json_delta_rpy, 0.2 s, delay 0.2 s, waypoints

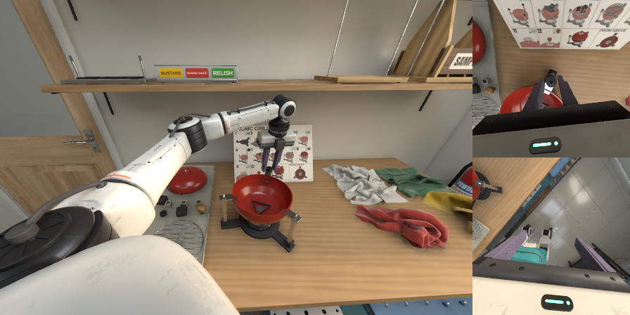R 336 -161 1258, 0 0 -100, 0 -100 0, 128. L 585 400 1021, 7 14 -99, 88 -47 0, 35. Base. Head 50 30. Camera 128 69 1384, 56 66 -50, 77 -64 0

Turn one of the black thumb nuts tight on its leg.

{"right": {"position": {"x": -0.5, "y": -0.3, "z": -0.1}}, "left": {"position": {"x": 0.5, "y": 0.6, "z": -0.7}, "rotation": {"roll": -3.7, "pitch": 1.8, "yaw": 39.7}}, "base": {"forward": 0.6, "left": -0.1, "turn_left": 0.0}}
